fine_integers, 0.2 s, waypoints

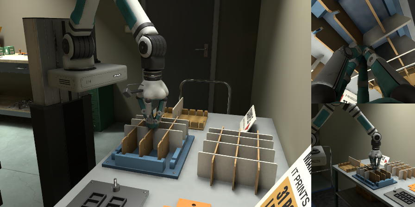R 550 -122 103, 0 0 -100, -29 96 0, 6, tips 0 -12 149, 9 -3 151, 5 8 152, -7 10 152, -9 -3 151. Base. Camera 1022 -809 416, -53 80 -28, 83 56 0
54999,-12175,10305,-4564,31059,-40,649,0,-1175,14891,870,-313,15142,526,842,15159,-710,974,15231,-857,-277,15095,0,0,0

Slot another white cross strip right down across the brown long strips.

54851,-12085,9262,-4564,31059,-33,0,0,-399,14469,-268,51,14560,-162,-275,14557,140,-174,14576,238,120,14588,-6,0,0
